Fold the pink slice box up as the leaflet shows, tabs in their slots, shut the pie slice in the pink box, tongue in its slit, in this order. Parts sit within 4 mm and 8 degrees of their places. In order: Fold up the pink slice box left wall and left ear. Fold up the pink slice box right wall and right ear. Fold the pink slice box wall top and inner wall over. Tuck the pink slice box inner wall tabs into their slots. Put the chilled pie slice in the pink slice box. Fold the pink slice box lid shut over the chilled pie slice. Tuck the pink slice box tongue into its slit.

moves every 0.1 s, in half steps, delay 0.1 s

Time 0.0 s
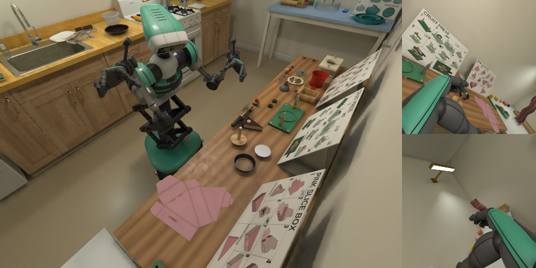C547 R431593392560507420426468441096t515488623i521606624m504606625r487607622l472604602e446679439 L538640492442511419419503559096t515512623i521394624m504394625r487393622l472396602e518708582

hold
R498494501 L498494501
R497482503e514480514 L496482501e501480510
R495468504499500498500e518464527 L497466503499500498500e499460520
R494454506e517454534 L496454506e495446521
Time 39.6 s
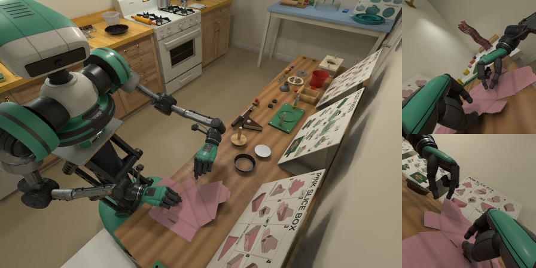C547 R473692338569572492570431483000t514538623i516557626m506543575r490540566l479539560e339681341 L495680362482585450536553577006t515468625i515439626m506456574r490460566l479461559e451661453

Lt500498500i500504500m499500500r501500500l500500501
Lt500495499i500504499l500500501
Lt501486495i502511495m500500497r500500498l500500498
Rt503477504 L504504499500498500500t500501500i500499500m501500500r499500500l500500499
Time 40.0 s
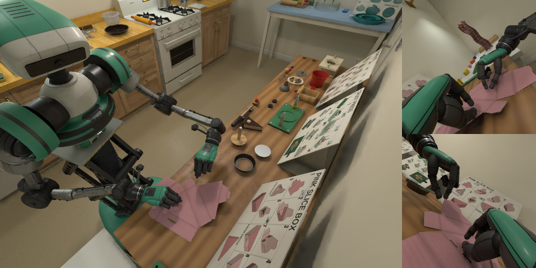C547 R473692338569572492570431482000t514538623i516557626m506543575r490540566l479539560e339681341 L495680362482585450536553577000t515462624i517447624m506456574r491460566l479461560e451661453

L510522499502492495500t499504501i499495502l500500501
L515540499503488490500m500500502r500500501l500500501
L513548500503494490500t500501501
L509548501502502493500
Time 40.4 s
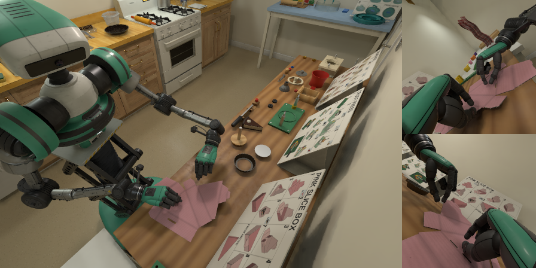C547 R473692338569572492570431482000t514538624i516557626m506543575r490540566l479539560e339681341 L496686362489586450534550579000t515463624i516444625m506456574r490460566l478461560e449662454

L501538496498502494500
L492526490498496494500
L486512486
L485504486499498498500
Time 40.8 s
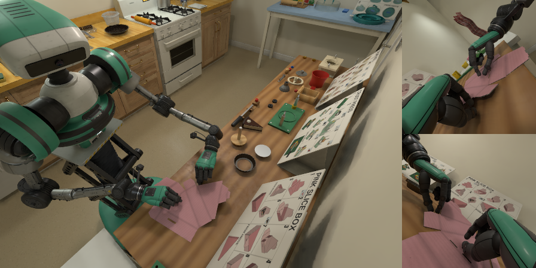C547 R473692338569572492570431482000t514538624i516557626m506543575r490540566l479539560e339681341 L496693360493586450536549579000t515462624i516444625m506456574r490460566l478461559e447665454

L480496486492500501500t500501500
L478488487486500503500i499496501
L474486488482502504500
L473488489482502504500i498491502e482516509
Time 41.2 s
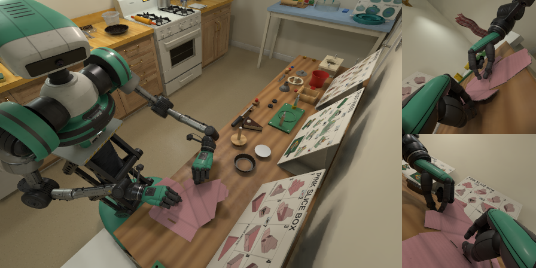C547 R473692338569572492570431483000t513538624i516557626m506543575r490540566l479539560e339681341 L493690359494583444535554576000t515463624i517449624m506456574r490460566l478461559e444667455

L470490487486498507500i498490503
L474488488491492510500i499492502
L474488488495488510500
L472490487498488511500i499495501
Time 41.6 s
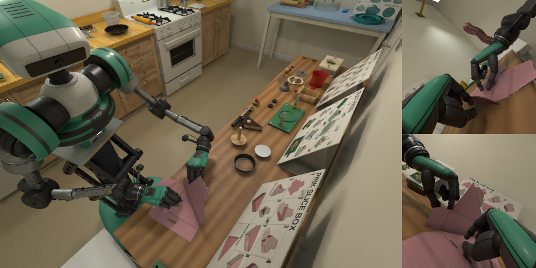C547 R473692338569572492570431483000t514538624i516557626m506543575r490540566l479539560e339681341 L487687356492577437530563572000t515463624i516442626m506456574r490460566l478461559e439671458

L472494487500486513500i499496501
L472498487501486515500
L473504489502486512500
L475506490501488510500i500499500
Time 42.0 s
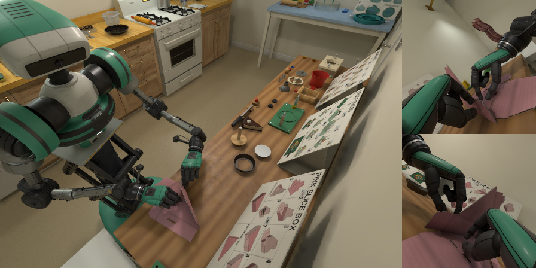C547 R473692338569572492570431483000t514538624i516557626m506543575r490540566l479539560e339681341 L480686353491576436516564575000t515463624i515440626m506456574r490460566l478461559e434674461

L485506493500492506500
Li500501500
hold
hold
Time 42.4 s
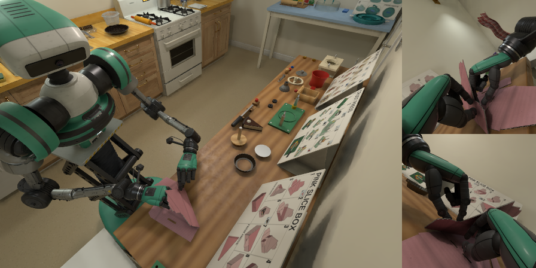C547 R473692338569572492570431483000t514538624i516557626m506543575r490540566l479539560e339681341 L478686352492576436510564576000t515463624i516441626m506456574r490460566l478461559e432675462

L520502508i500501500
L535502515
L545506520i500502499
L544512522501500502500
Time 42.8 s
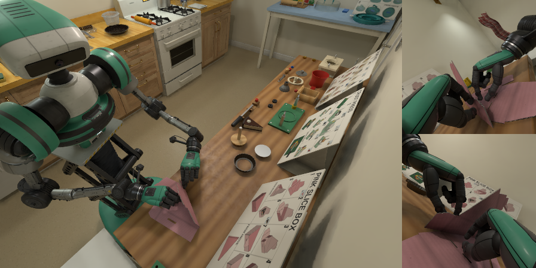C547 R473692338569572492570431482000t514538624i516557626m506543575r490540566l479539560e339681342 L483687355492576436510565576000t515463624i516442626m506456574r490460566l478461559e434674461

L535522528502496506500
L525526534501490508500
L504522547498484513500
L489514553496480518500
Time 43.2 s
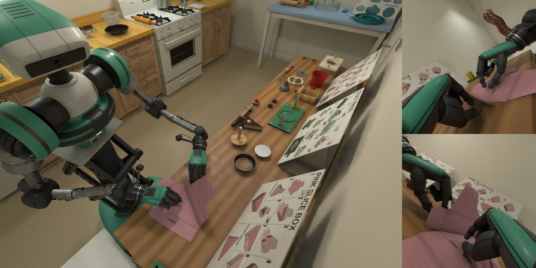C547 R473692338569572492570431482000t514538624i516557626m506543575r490540566l479539560e339681341 L488691363491576435501565576000t515463624i516443625m506456574r490460566l478461559e432675465

L482506532497486514500
L481500500
L473492484
Rt504477503 L463488479
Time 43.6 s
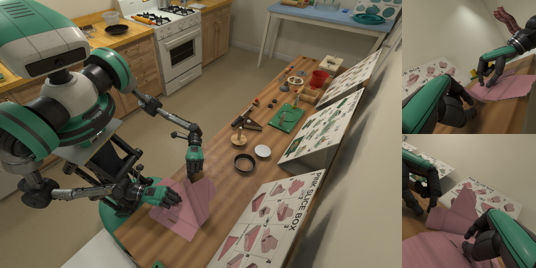C547 R473692338569572492570431482000t514538624i516557626m506543575r490540566l479539560e339681341 L483691365491574434492566575000t515463624i516443625m506456574r490460566l478461559e426677470

L464492481500508494500
L471498483498514488500
L480498480496514484500
L487496475497508486500
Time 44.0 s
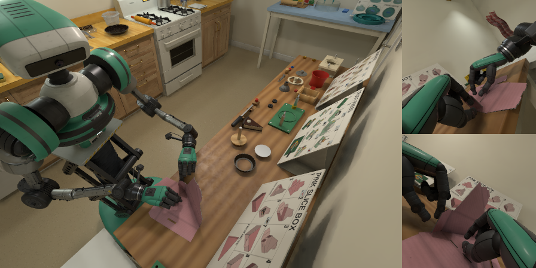C547 R473692338569572492570431482000t514538623i516557626m506543575r490540566l479539560e339681341 L476690361492574433503567574000t515463624i516443625m506456574r490460566l478461559e425677469

L497494473499500492500
L503492473501494497500i500499501
L508488474504492499500
Rt504477504 L510482473508492499500
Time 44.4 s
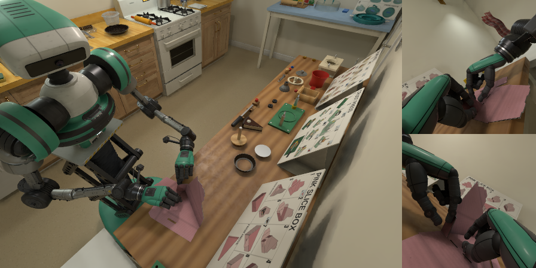C547 R473692338569572492570431482000t514538623i516557626m506543575r490540566l479539560e339681341 L476688356496575434504566575000t515463624i516444626m506456574r490460566l478461559e426677466

Rt504478504 L513480466515492499500
L517482460519490500500
Rt504479504 L524492466519488500500e539482478
L528502477515490501500
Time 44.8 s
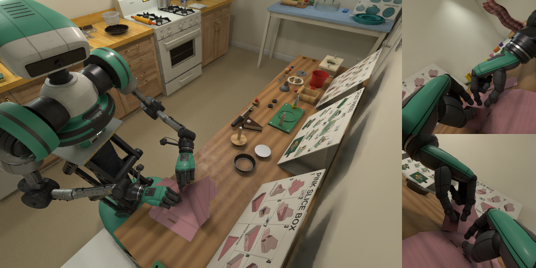C547 R473692338569572492570431482000t515538623i516557626m506543575r490540566l479539560e339681342 L479685349501583444499556583000t515464624i516443626m506456574r490460566l478461559e433674462

Rt504480504 L521504488509494501500
Li500500499
Rt504480504
Rt504480504
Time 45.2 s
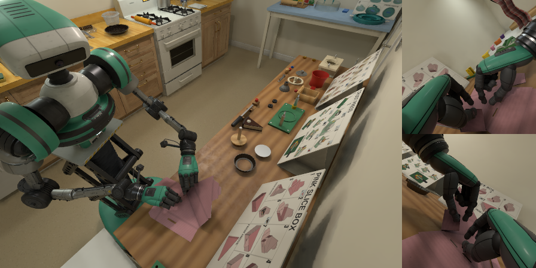C547 R473692338569572492570431482000t515539623i516557626m506543575r490540566l479539560e339681342 L481685347502585447496553585000t515464624i516443625m506456574r490460566l478461559e436673460

Rt504481504
L498500501t500499500
L479490507
L460476514
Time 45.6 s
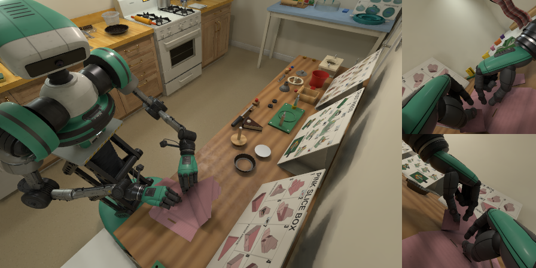C547 R473692338569572492570431482000t515539623i516557626m506543575r490540566l479539560e339681341 L479684348502585447496553585000t515463624i516443625m506456574r490460566l478461559e435674461

L460458512
R503512503t504481504 L473448503501498502500
R501492502 L501460485502488506500
R497472497501498504500 L525480468506478511500t500501500
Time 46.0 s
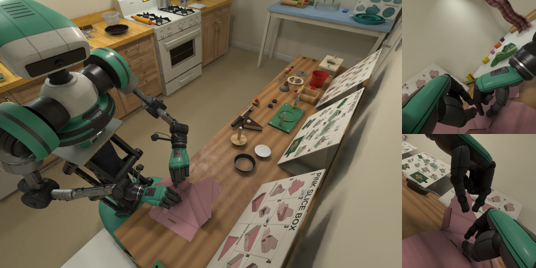C547 R473691338568573492571431482000t517535625i516557626m506543575r490540566l479539560e339681341 L474675348503585448492552585000t515463624i516443625m506456574r490460566l478461559e434674462

R501468480498492513500 L530500460507472514500
R507474461497482522500t499494501 L524510460507470514500
R510478452496478529500t497511499 L516522460508470512500e494502460
R512480449496478531500t497515498 L513532464508470512500e499498468
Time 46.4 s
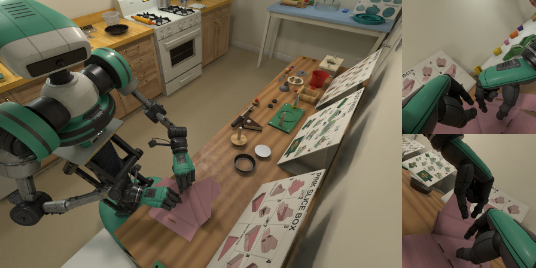C547 R474686332558581497581442491012t517524627i516557626m506543575r490540566l479539560e344674316 L479677340504589454469545584000t515464624i516443625m506456574r490460566l478461559e434674452

R512480451496478531500t498513497 L509542478508470512500e498500482
R510480452496478529500 L506548492507470514500e492504490
R504482452496478529500 L501550497507470514500e489506493
R498488454496478531500 L497550499508472512500e490506495
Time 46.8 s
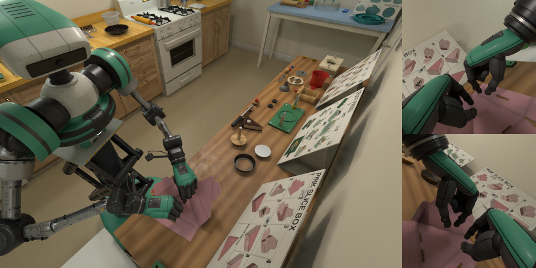C547 R475683322539592502592461507000t515537624i516557626m506543575r490540566l479539560e354657294 L481687337504592460447535577000t515464624i516443625m506456574r490460566l478461559e433675449

R486496456496478531500 L497538499505482507500e498502501
R477504459496478529500 L500524500e505498507
R472508463497478529500 L500516500e510496509
R472508470497480529500 L500516500e509496507
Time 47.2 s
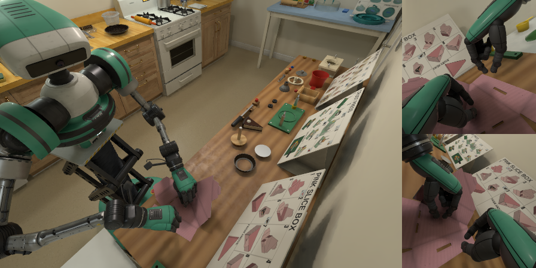C547 R470683313517598503596483523000t515537624i516557626m506543575r490540566l479539560e357646287 L481693337504593463440532573000t515463624i516443625m506456574r490460566l478461559e434674450

R483504481498486518500 L498518501e504498505
L501522502
hold
L502520499503500501500t499505502
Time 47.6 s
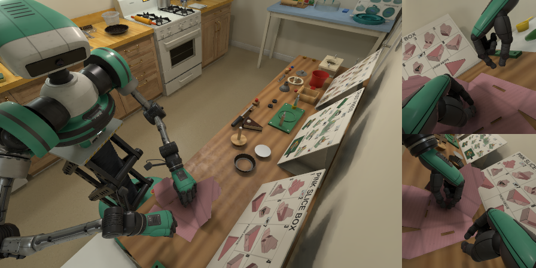C547 R467684311509600503595490529000t515537624i516557626m506543575r490540566l479539560e358644286 L480694338505592462440533573000t516458622i516443625m506456574r490460566l478461559e434674451

Lt498508503
Lt498510503
Lt498512504
Lt498513504
Lt497514504
R503502497 Lt497515504
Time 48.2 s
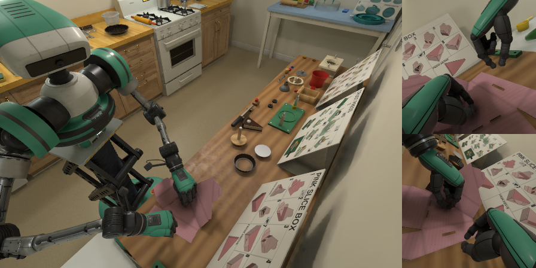C547 R467684311510600503595490529000t515537624i516557626m506543575r490540566l479539560e358645286 L481694337505592462440533573000t516457623i516443625m506456574r490460566l478461559e434674451

Lt497516504
Lt497517503
Lt497518503
Lt497519503
Rt500498501i500503501 Lt497520504
Rt499488503i499514503 Lt497521504
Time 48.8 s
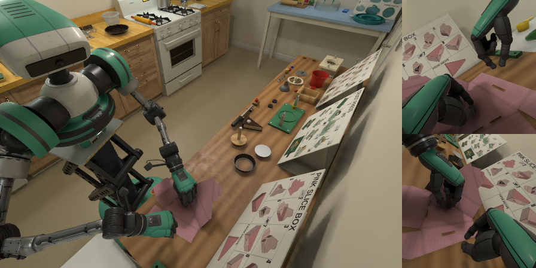C547 R468684310509600503595490529000t515536624i516558626m506543575r490540566l479539560e358645286 L481694337505592462440533573000t516459623i516443625m506456574r490460566l478461559e434674451

Rt499472503i498531502
Rt500460499i499540498 Lt496522504
Rt501464496i501533495 Lt496523504
Ri501518496 Lt496524504
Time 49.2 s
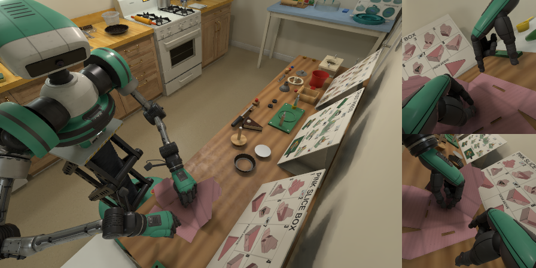C547 R468684310510600503595490529059t515497626i515599626m506543575r490540566l479539560e358645286 L481694337505592462440533573000t515460623i516443625m506456574r490460566l478461559e435674451

R502500499
Lt496524503
Lt496525503
Lt496526503
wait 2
Lt496526503
hold
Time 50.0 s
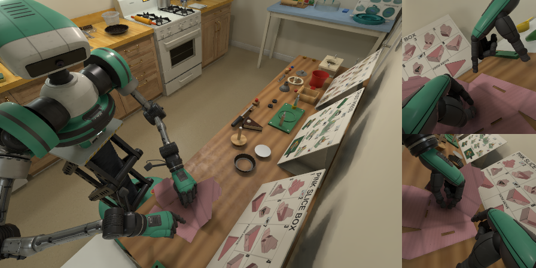C547 R468684310509600503595490529072t515488623i515606624m506543575r490540566l479539560e358645286 L481694337505592462440533573000t515461623i516443625m506456574r490460566l478461559e435674450

Lt496527504
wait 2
R503510501t500508502i500491502
R504518501t500514502i500485502
R505522502t500515499i500484497
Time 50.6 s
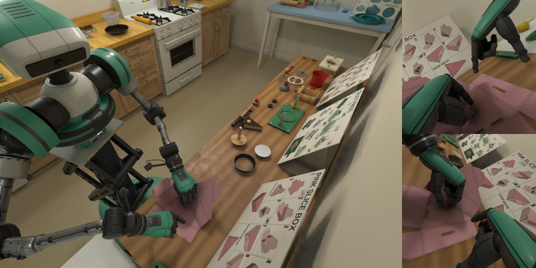C547 R468685311509600503595490529065t515492624i515600625m506543575r490540566l479539560e359645287 L481694337505592462440534573000t515461624i516443625m506456574r490460566l478461559e435674450

R505522502t500510496i500488492
R505522502t500508491i500490485
R504522501t501511484i501490486 Lt497527502
R506522500t500510486i501490491
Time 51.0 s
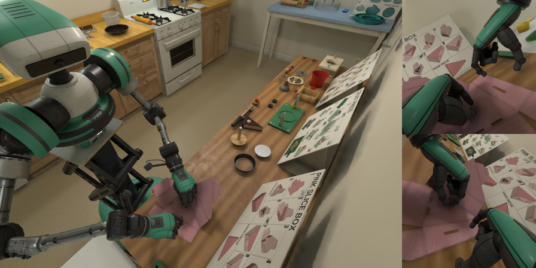C547 R469690311509600503595490529039t516509618i515580613m506543575r490540566l479539560e359647288 L481694337505592462440534573000t515461624i516443625m506456574r490460566l478461559e435674450

R507522502501502502500t500510491i500497497
R505520502t500503497i501497499
R504520501500500500500t500504499i500498500
R503518501i500496499m500500499r500500499l500500499
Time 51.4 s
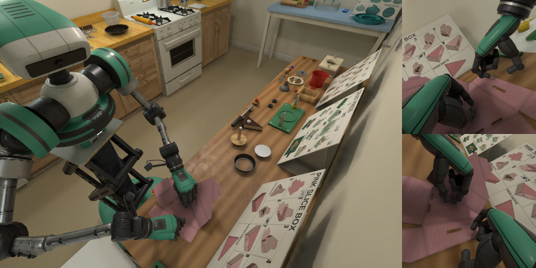C547 R470694311509600503595491528025t516519606i517574607m506543575r490540566l479539560e360649289 L481694337505592462440533573000t516462623i516443625m506456574r490460566l478461559e435674450

R503514501t500501500i500499500m500500499r499500500l500499500
R500512500t500501500i500498500
R500512500i500501500m500500501e499496498 Lt496526504
R500508500i500501500
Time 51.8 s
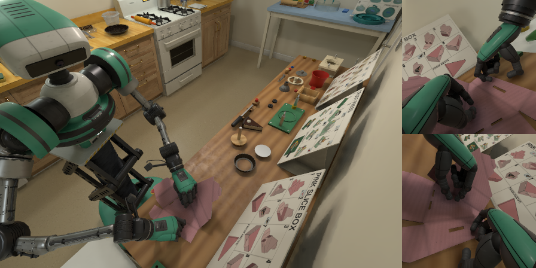C547 R470697311509600503595490529022t516521606i517571607m506543574r490540566l478539560e360650289 L481694337505592462440533573000t516462623i516443625m506456574r490460566l478461559e435674450

Rt501500501r501500500
Rl501501500
hold
R503506501t501499501
R504504505 Lt497524504
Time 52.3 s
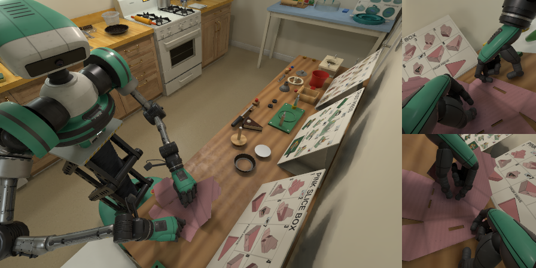C547 R470697311509600503595491529021t516522606i517572607m506543575r491540566l479539560e360649289 L481694337505592462440534573000t515463624i516443625m506456574r490460566l478461559e435674450

R508502510 Lt497523504
R509502514
R509502514
R509502514t502499501
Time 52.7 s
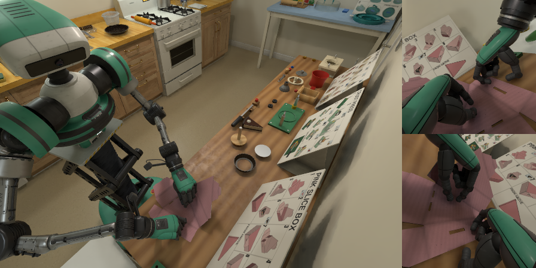C547 R471697313509600503595491529022t516521606i517572607m506543575r491540566l479539560e362650290 L481693337505592462440534573000t515463625i516443625m506456574r490460566l478461559e435674451

R511502513 Lt498523502
R512504517t502500501
R513504519
R510504517t504502500 Lt500521501
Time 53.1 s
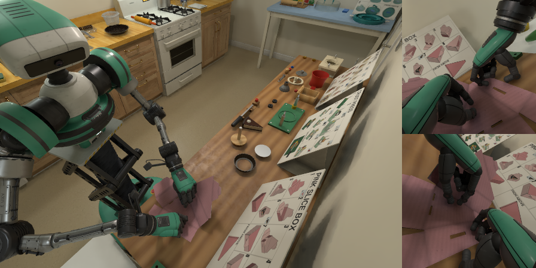C547 R472697315509600503595491529024t514519607i517572607m506543575r491540566l479539560e363651290 L481693337505592462440533573000t513464625i516443625m506456574r490460566l478461559e435674451

Rt505503499
R507506508t506503499 Lt502519502
Rt507504499 Lt503518503
Rt507505498 Lt503517503
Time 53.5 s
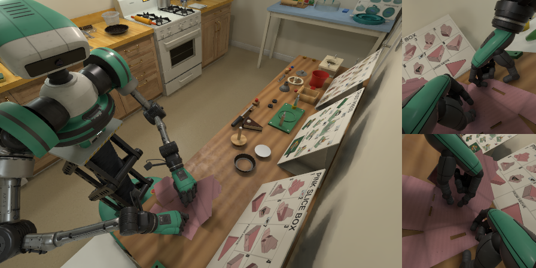C547 R472697316509600502595491529025t514518607i517572607m506543575r491540566l479539560e364651290 L481693337505592462440533573001t512466623i516443625m506456574r490460566l478461559e435674451

Rt507505498 Lt504516503
Rt508506498 Lt505515503
Lt505514504
Rt508507498
Rt508507498 Lt506513504
Lt506513503
R508504512t509508498 L497528497t507513503
R510504516502500499500 L495528493t507512503e503500501
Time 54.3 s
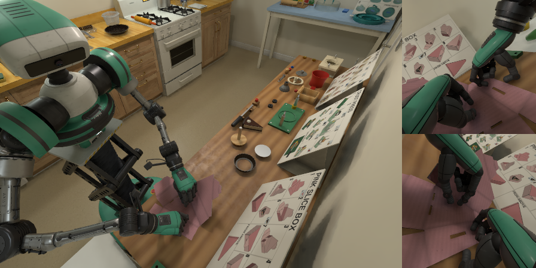C547 R472697316509600502595491529024t515519606i517572607m506543575r491540566l479539560e364651290 L481693338505593463440533573000t513464624i516443625m506456574r490460566l478461559e435674451

R513504519 L495528491e507496502
R514504521502500499500t509509497 L495530491t508512503e507496502
R513504519
Rt510509498 L497528497t508513503
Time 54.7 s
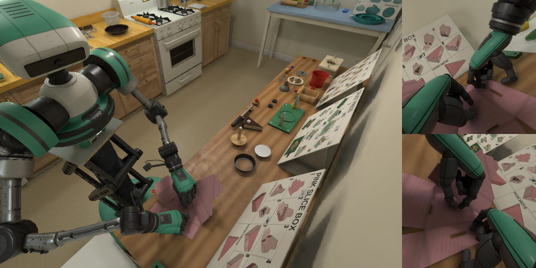C547 R473697317508600502595491530023t516520606i517572607m506543575r491540566l479539560e365652291 L480693336506593463440533573000t514462624i516443625m506456574r490460566l478461559e437672451

hold
R507502513
hold
Lt506516503
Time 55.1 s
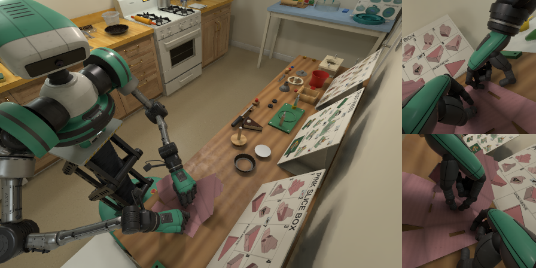C547 R474697317509600502595491530023t518520606i517572607m506543575r491540566l479539560e365652291 L481694336506593462440533573000t516461624i516443625m506456574r490460566l478461559e437672451

Rt506508498 Lt505516503
Rt505508499 Lt504517503
hold
R506502511502504499500 L497530499
R508502512502506499500t505508499 L497536499t503518503
R509504514t505508498
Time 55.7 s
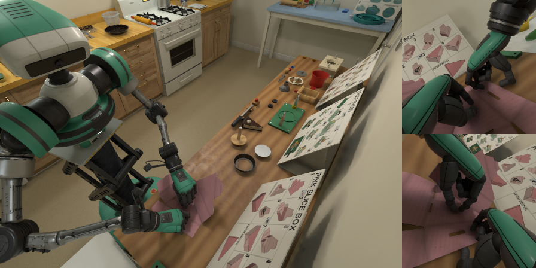C547 R474697318509600502595491529023t518520607i517572607m506543575r491540566l479539560e365652291 L480694336506592462440533573000t517461623i516443625m506456574r490460566l478461559e437672451

R512504515t505508498 Lt503519503
R513504519 Lt502520504
R514504521t506509498
R513504519 Lt503521505
